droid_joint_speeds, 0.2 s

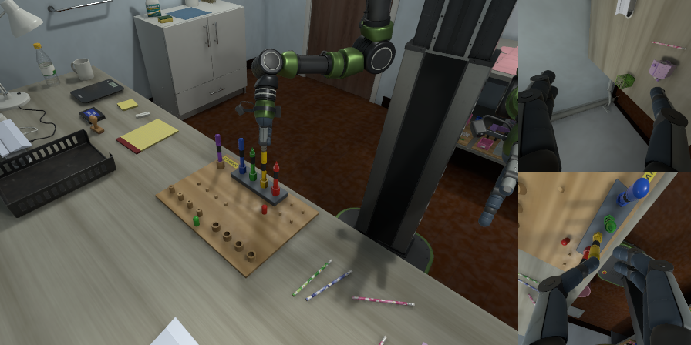R joints 35 -14 112 37 -81 113, 381 -346 184, 2 0 -100, -85 -53 -1, 19, tips 0 -16 143, 12 20 146, -12 20 146. L joints 0 -3 132 0 -110 0, 544 224 406, 86 0 -51, -51 0 -86, 126, tips 0 75 145, 12 -74 147, -12 -74 147. Torso joints 778. Base. Camera 1047 142 775, -60 -46 -65, -60 80 -1

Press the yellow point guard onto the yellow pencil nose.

[0.01, 0.00, -0.02, 0.00, 0.01, -0.02, 0.79, 0.000, -0.011, 0.002, 0.000, 0.000, 0.000, 0.000, 0.000, 0.000, 0.00, 0.00, 0.00, 0.00, 0.00, 0.00, 0.00, 0.000, 0.000, 0.000, 0.000, 0.000, 0.000, 0.000, 0.000, 0.000, -0.001, 0.000, 0.000, 0.00]
